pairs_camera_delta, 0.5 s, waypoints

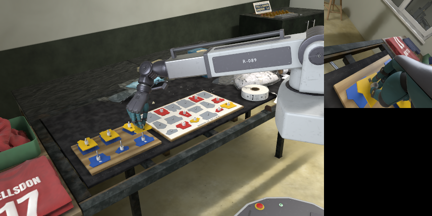R -86 69 1174, 8 89 44, -54 41 -73, 7, tips 16 37 122, 23 61 123, 6 56 123, -8 29 70, -17 31 62. Base. Camera 662, -8 -89 -44

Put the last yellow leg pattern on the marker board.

position x=+29 y=-42 z=+57 rotation rx=+3.2 ry=+37.4 rz=+18.5 grip=-7 thumb thumb_x=+0 thumb_y=+6 thumb_z=-2 index index_x=+0 index_y=-1 index_z=+0 middle middle_x=+1 middle_y=-5 middle_z=-2 ring ring_x=+0 ring_y=+0 ring_z=-2 little little_x=+1 little_y=+0 little_z=-1 | base forward=+0 left=-1 turn_left=+0.1
